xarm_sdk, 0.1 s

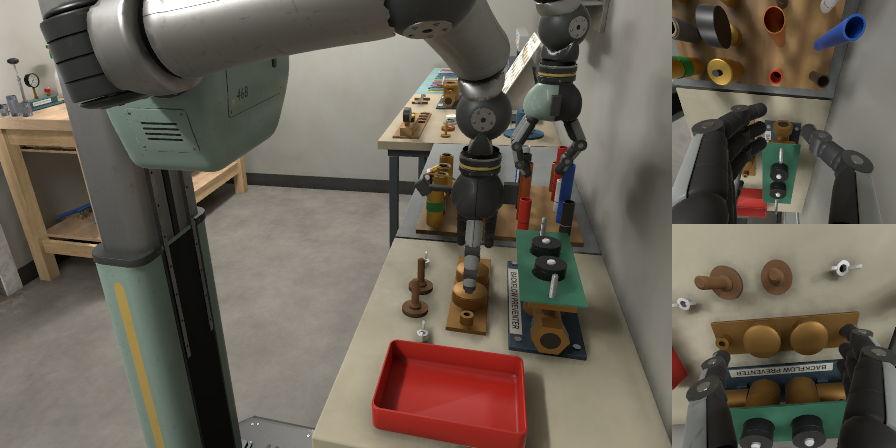R 474 18 67, 0 1 -100, 1 100 1, 126, tips 0 -74 145, 23 72 147, 0 72 147, -23 72 146. L 580 209 166, -1 0 -100, 100 0 -1, 40, tips 0 29 145, 23 -28 146, 0 -28 146, -23 -28 146. Base. Camera 483 -725 468, -28 86 -42, 96 28 -5
right.set_servo_cartesian([473.6, 17.6, 67.4, 179.5, 0.0, 179.5])
right.set_gripper_position(850)
right.move_thumb(0.0, -74.0, 145.3)
right.move_index(23.0, 72.2, 146.6)
right.move_middle(0.0, 71.9, 146.6)
right.move_ring(-23.0, 71.9, 146.4)
left.set_servo_cartesian([580.1, 209.3, 166.0, -179.1, 0.2, 90.2])
left.set_gripper_position(269)
left.move_thumb(0.0, 29.4, 144.8)
left.move_index(23.0, -27.9, 146.4)
left.move_middle(0.0, -28.3, 146.4)
left.move_ring(-23.0, -27.6, 146.5)
base.move(0.0, 0.0, 0.0)

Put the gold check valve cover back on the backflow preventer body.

right.set_servo_cartesian([474.3, 19.3, 58.7, 179.6, 0.0, 179.5])
right.move_thumb(0.0, -73.3, 145.3)
right.move_index(23.0, 71.5, 146.7)
right.move_middle(0.0, 71.3, 146.7)
right.move_ring(-23.0, 71.0, 146.6)
left.set_servo_cartesian([580.0, 209.3, 166.0, -179.1, 0.2, 90.2])
left.set_gripper_position(267)
left.move_thumb(0.0, 29.5, 144.7)
left.move_index(23.0, -27.5, 146.5)
left.move_middle(0.0, -28.1, 146.4)
left.move_ring(-23.0, -27.3, 146.5)
